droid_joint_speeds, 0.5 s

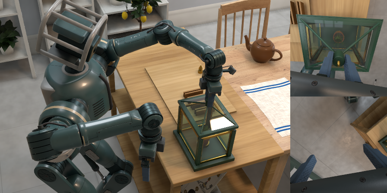R joints -13 128 31 104 -51 93 -150, 380 -330 334, 0 0 -100, 0 100 0, 110. L joints 113 14 -101 63 -67 96 67, 546 78 271, 0 0 -100, 34 -94 0, 25. Torso joints 349. Base. Camera 522 -1129 1321, -14 74 -66, 98 19 0

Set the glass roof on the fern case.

[0.00, 0.00, 0.00, 0.00, 0.00, 0.00, 0.00, 0.00, -0.03, 0.02, -0.01, 0.05, -0.02, -0.05, 0.04, 1.00, 0.000, 0.000, 0.000, 0.000]
